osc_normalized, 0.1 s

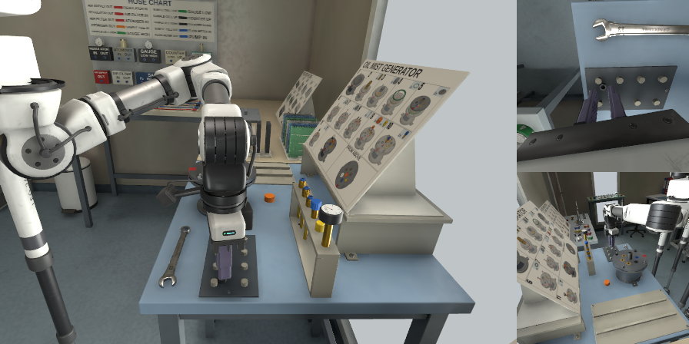R 548 -191 890, 0 0 -100, 2 100 0, 20. Camera 485 -579 1237, 26 88 -40, 96 -26 5

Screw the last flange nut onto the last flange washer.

[0.001, 0.003, -0.019, 0.000, 0.000, -0.006, 0.64]
